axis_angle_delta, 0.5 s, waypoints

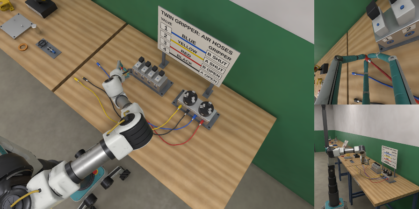R 674 132 965, 57 51 -64, -48 -43 -76, 11, tips 0 -11 198, 10 4 198, -12 5 198. Camera 319 -464 1998, 29 25 -92, 67 -74 1

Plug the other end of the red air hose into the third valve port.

position: -3.6 -12.3 0.1; rotation: 0.01 -0.02 -1.00 28.5; gripper: 0.0; thumb: 0.0 0.2 -0.1; index: -1.2 -0.3 -0.4; middle: 1.3 -0.2 -0.4
